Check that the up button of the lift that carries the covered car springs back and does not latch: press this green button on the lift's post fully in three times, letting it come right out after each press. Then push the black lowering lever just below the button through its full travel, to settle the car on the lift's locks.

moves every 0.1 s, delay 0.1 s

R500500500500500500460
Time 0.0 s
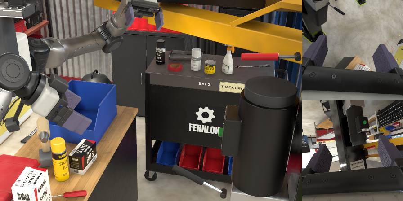C528 R461610436570566527465498594094e400632367 L496599566516556419410475465094e455636643

R503501502497498499460
R507504505493496498460
R512507509487492496500
R516510513481489495460
R522512517476485494460
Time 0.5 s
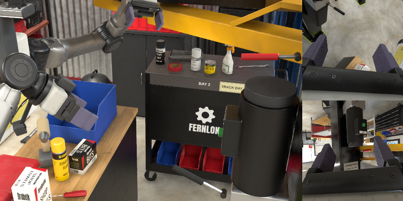C528 R465612439570567524457513589074e404632369 L496599566516556419410475465094e455636643

R527515520471482494460
R530517523467479495460
R531518525465477496460
R532518525465476497460
R532518525466476498466
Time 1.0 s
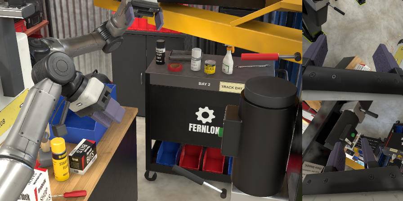C528 R481621451570571510433559545030e423631379 L496599566516556419410475465094e455636643

R532518525466475499500
R532519525466475501500
R532519526467474502500
R532518526468473503500
R532518525469473504500
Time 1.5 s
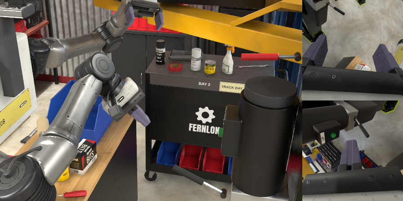C528 R499632464567574496429563468000e439626393 L496599566516556419410475465094e455636643

R533518526470473505500
R532518526471474506500
R530517524473474506500
R527515521476476506500
R523513518481480505500
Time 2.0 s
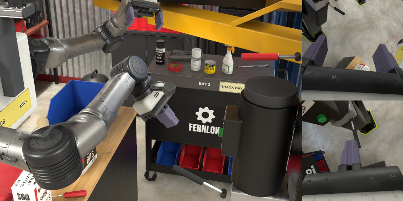C528 R516641478563577486455522413000e451619410 L496599566516556419410475465094e455636643

R517510515486485504500
R512507510490489503500
R508504506494493502500
hold
R500500501500499500500
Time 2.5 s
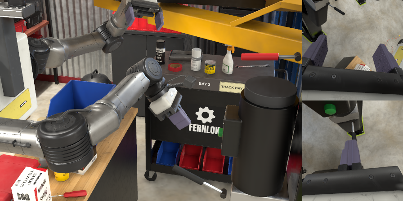C528 R524646483561577484475500403000e455617420 L496599566516556419410475465094e455636643

hold
hold
R503503502
R507508506
R513514511
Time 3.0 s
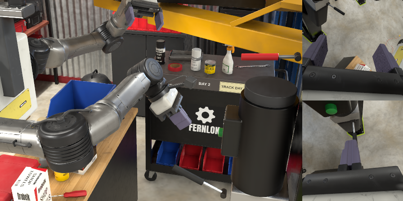C528 R524647484561577484475500403000e455617420 L496599566516556419410475465094e455636643

R519519514
R525520513
R529517510500500501500
R528511505
R523505500
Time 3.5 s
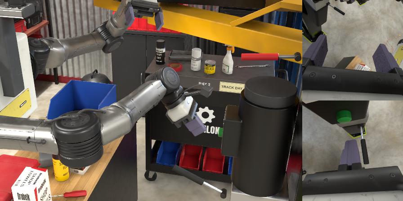C528 R537656490560578484475499403000e460622431 L496599566516556419410475465094e455636643

R518501497
R515500497
R511500498
R507500499
R505500499
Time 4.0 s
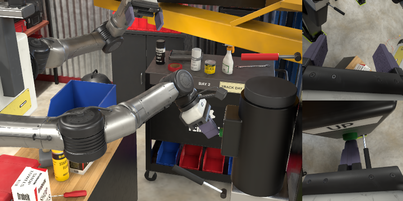C528 R545657489560578484475500403000e461623437 L496599566516556419410475465094e455636643

R504500499
R500500500
R493500501
R490500502
R494500501
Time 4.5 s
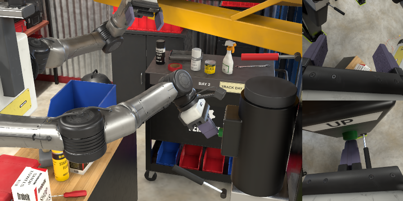C528 R544657489561578484475500403000e461623436 L496599566516556419410475465094e455636643

R501499500
R507499498
R508500498
R506500499
R505500499
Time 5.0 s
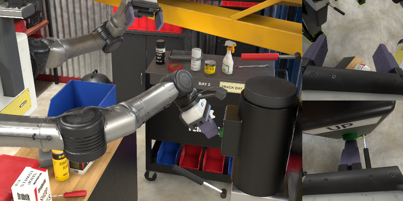C528 R545657489561578484475500403000e461623437 L496599566516556419410475465094e455636643

R504500499
R500500500
R493500502
R490500502
R494500501
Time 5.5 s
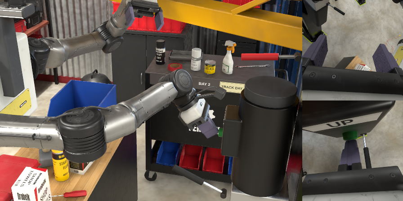C528 R544656489561578484475500403000e461623436 L496599566516556419410475465094e455636643

R501500500
R507500499
R508500498
R506500498
R505500499
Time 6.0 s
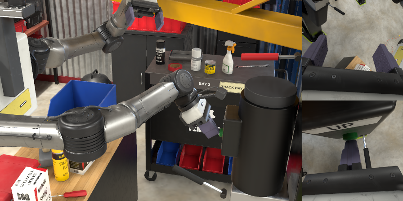C528 R545657489561578484475500403000e461623437 L496599566516556419410475465094e455636643

R504500499
R498500500
R488500502
R485500503
R492501502
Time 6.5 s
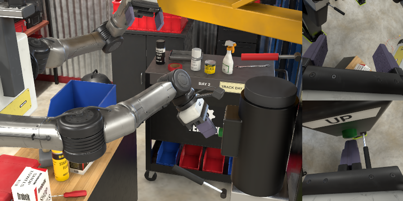C528 R542656489561578484475500403000e461623436 L496599566516556419410475465094e455636643

hold
hold
R498501500
R492508498501500501500
R485517495501500503500
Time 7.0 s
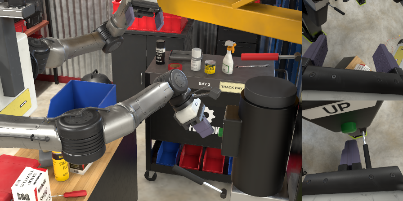C528 R541657490561578484475500403000e461622435 L496599566516556419410475465094e455636643

R481528490501500504500
R480537487501500504500e494522479
R481541488501500504500
R482540493
R485534498500500501500
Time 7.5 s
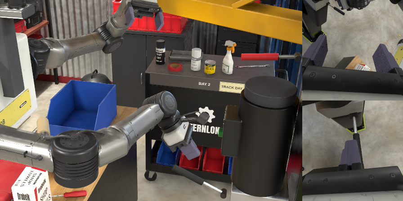C528 R531675485555582486475500403000e458631425 L496599566516556419410475465094e456637643

R488528501
R490525502
R491526502
R492528502
R495527501500500501500
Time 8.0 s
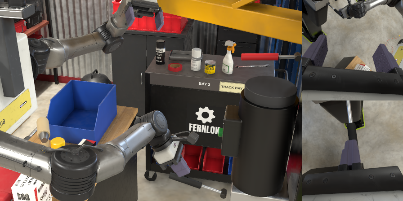C528 R525690485555582486475500403000e456640423 L496599566516556419410475465094e456637643

R497524500
R499519500
R500515500
R500511500
hold
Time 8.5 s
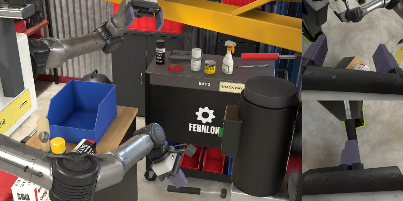C528 R524700485555583486475500403000e456645424 L496599566516556419410475465094e456637643

R500505500
hold
hold
hold
hold
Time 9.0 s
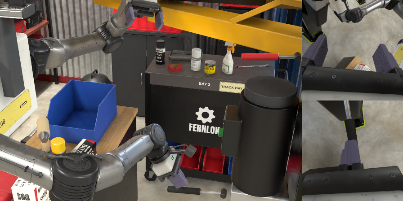C528 R524700485555583486475500403000e456646424 L496599566516556419410475465094e456637643

hold
hold
R500494500
R500484500
R503473499
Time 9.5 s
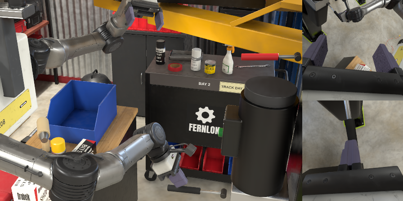C528 R523698485554583486475500403000e456645424 L496599566516556419410475465094e456637643

R506469498
R510468497
R511468497500500500540
R504465496500500501540e500485497
R494462495501500502540e497483490
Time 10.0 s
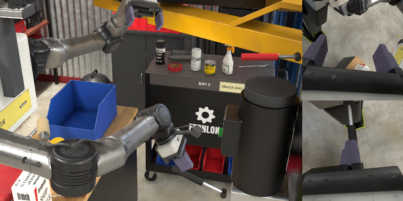C528 R527681484554583486475500403000e457636423 L496599566516556419410475465094e456637643

R478466493501500503540
R463473494500500503540
R454479494500500502540
R452483495501500502540
R453487495501500502540
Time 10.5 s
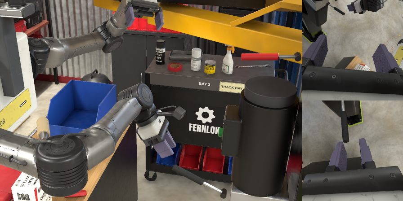C528 R510665481551585487475500403033e453627414 L496599566516556419410475465094e455636643

R455490495500500502540
R464493496500500502540
R474496498500501502539
R486498499
R496500500500500500500
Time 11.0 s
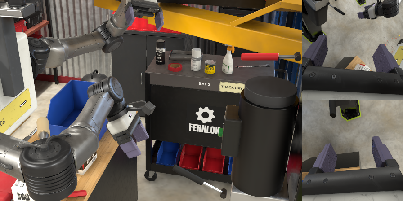C528 R491661480549587488475500403078e449624406 L496599566516556419410475465094e455636643

hold
hold
hold
hold
hold
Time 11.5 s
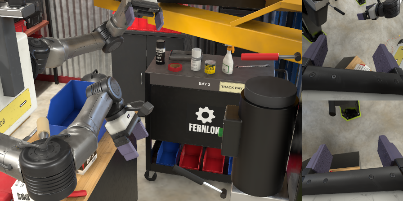C528 R491661480549586488475500403094e449624406 L496599566516556419410475465094e455636643

hold
hold
hold
hold
hold
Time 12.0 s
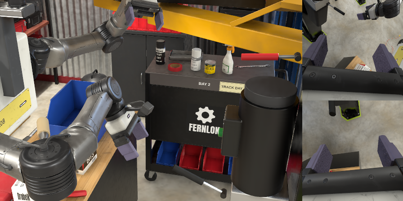C528 R491661480549586488475500403094e449624406 L496599566516556419410475465094e455636643

done
